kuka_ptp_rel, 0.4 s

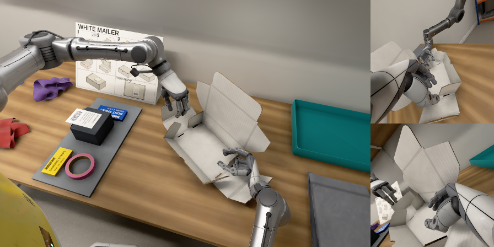R joints 25 24 -21 88 96 -49 12, 636 -33 72, -29 91 -30, 94 33 8, 30, tips 15 27 135, 25 73 135, 7 74 135, -11 44 71. L joints 50 61 -48 109 98 -61 -33, 602 202 148, 1 -5 -100, -16 99 -5, 26, tips 15 -29 135, 26 -72 135, 7 -72 135, -11 -44 71. Torso joints 762. Base. Camera 233 -254 754, 45 48 -76, 75 -66 3

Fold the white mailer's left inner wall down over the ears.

R: PTP_REL {A1 3.38, A2 3.16, A3 -4.25, A4 2.18, A5 -4.40, A6 -2.40, A7 17.19}
R: GRIP(28.9)
R: SET_ring({ring_x 0.1, ring_y -1.0, ring_z 0.2})
L: PTP_REL {A1 -0.15, A2 -0.09, A3 -1.71, A4 3.42, A5 -3.92, A6 -0.04, A7 0.45}
L: GRIP(29.2)
